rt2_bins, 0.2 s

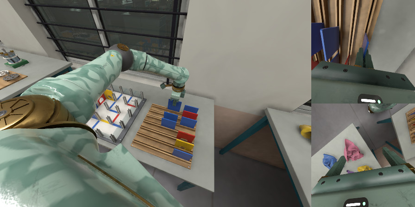R 404 -412 460, 0 0 -100, 0 100 0, 110. L 559 257 88, -1 0 -100, 94 34 0, 3. Base. Head 41 48. Camera 131 52 592, 51 44 -74, 65 -76 0

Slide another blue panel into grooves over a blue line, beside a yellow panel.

0 128 128 128 128 128 128 0 128 128 155 128 128 128 255 128 128 128 128 128
